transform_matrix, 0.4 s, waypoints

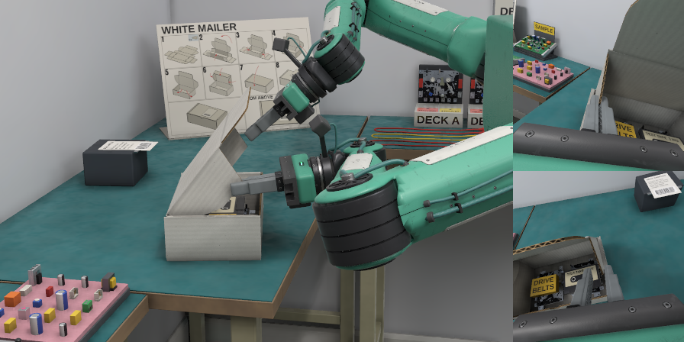R 567 -179 159, 76 -3 -64, -8 -99 -5, 19. L 591 48 121, 99 3 -12, 4 -100 6, 2. Base. Camera 549 1372 524, 1 -96 -27, -100 0 -2
right matrix: 0.639 -0.085 0.765 0.567 -0.096 -0.995 -0.030 -0.179 0.763 -0.054 -0.644 0.159; gripper: 0.019
left matrix: 0.119 0.041 0.992 0.591 0.061 -0.998 0.034 0.048 0.991 0.056 -0.121 0.121; gripper: 0.002
base: 0.000 0.000 0.000

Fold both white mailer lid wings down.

right matrix: 0.684 -0.011 0.729 0.550 0.020 -0.999 -0.033 -0.251 0.729 0.037 -0.683 0.199; gripper: 0.039
left matrix: 0.125 0.042 0.991 0.590 0.062 -0.997 0.035 0.048 0.990 0.057 -0.127 0.120; gripper: 0.000
